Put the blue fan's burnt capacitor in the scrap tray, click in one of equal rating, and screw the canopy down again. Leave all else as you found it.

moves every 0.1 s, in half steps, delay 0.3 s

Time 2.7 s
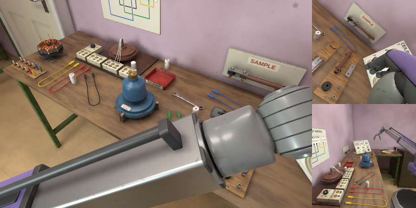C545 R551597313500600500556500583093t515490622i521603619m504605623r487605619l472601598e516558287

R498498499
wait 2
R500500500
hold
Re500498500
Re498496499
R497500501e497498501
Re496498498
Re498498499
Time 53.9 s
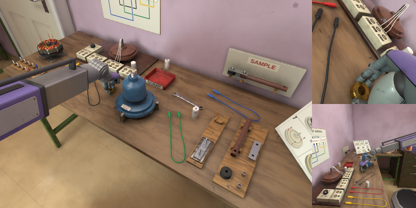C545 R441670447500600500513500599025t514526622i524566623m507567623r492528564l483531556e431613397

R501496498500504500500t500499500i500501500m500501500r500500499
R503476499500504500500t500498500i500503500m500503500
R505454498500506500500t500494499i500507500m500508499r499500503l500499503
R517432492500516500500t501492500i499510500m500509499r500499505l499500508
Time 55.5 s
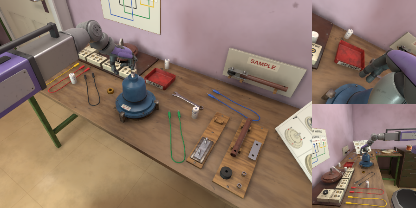C545 R467626430500600500589500546052t515514622i524581623m506581623r491531578l482532570e433574390

R511530481
R502546495
R499542497
R499528497
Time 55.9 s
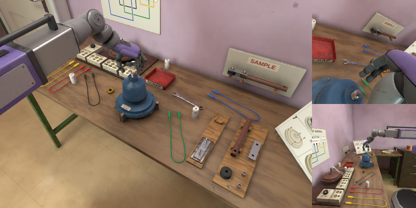C545 R474622419500600500597500525052t515514622i524581623m506581623r491531578l482532571e436573387

hold
hold
hold
Rt500503500i500496500m500497500
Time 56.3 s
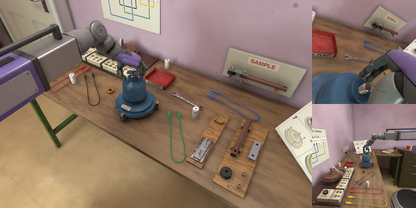C545 R474629419500600500597500525052t515514622i524581623m506581623r491531578l482532571e436578387

Rt500506500i500492500m500493500
Rt500509500i500489500m500490500
Rt500509500i500495500m500490500
R501498498t500507500i500495500m500496500
Rt500494500i500499500m500501500
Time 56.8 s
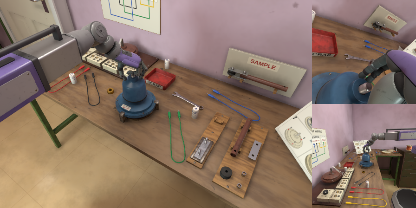C545 R474629419500600500597500525041t515519622i524574623m506575623r491531578l482532571e436578387

Rt501502499i499495500m500497499r500500498l501500499
Rt502512496i499492498m500492497r500499496l502499496
Rt502516496i499490498m500490497
Rt501511498i499492499m500493499r500499496l502499496
R499484497t501513497i499491498m500492498r500499496l502499496
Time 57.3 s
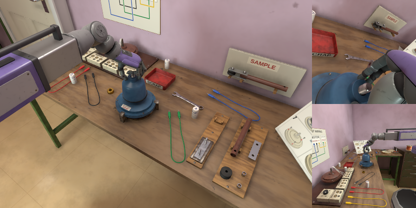C545 R474629419500600500597500525034t515521622i524570623m506570622r491531577l482532569e436578387

R499458497r500499496l501499496
R499432497i499491498r500499496l501499496
R499416497r500499496l501500496
R499410497r500499496
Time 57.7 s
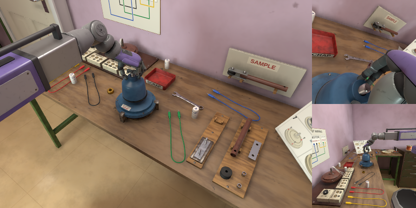C545 R475626419500600500597500525033t515521621i524569623m506569622r492530573l484530564e436575387

R501408498t501515497r500499496
R507412494t501517495i498490498m500491497r500499496l500500498
R515414485t501519495i498489498m500490497r500500496
R532440464t502521494r500500496l500501499
